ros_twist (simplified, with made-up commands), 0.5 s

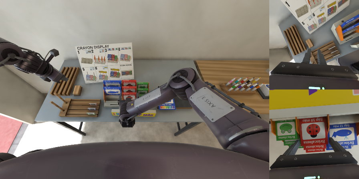R 492 39 128, 94 0 -35, 0 100 0, 103. L 512 400 289, 39 0 -92, -53 -82 -22, 22. Base. Head 0 57. Camera 125 4 773, 54 0 -84, 0 -100 0

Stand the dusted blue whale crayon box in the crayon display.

right_twist: {linear: {x: -0.033, y: 0.000, z: 0.013}, angular: {x: 0.00, y: 0.00, z: 0.00}}
right_gripper: {position: 0.103}
left_twist: {linear: {x: 0.000, y: 0.000, z: 0.000}, angular: {x: 0.00, y: 0.00, z: 0.00}}
left_gripper: {position: 0.022}
cmd_vel: {linear: {x: 0.000, y: 0.000}, angular: {z: 0.000}}
head: {pan: 0.00, tilt: 0.00}
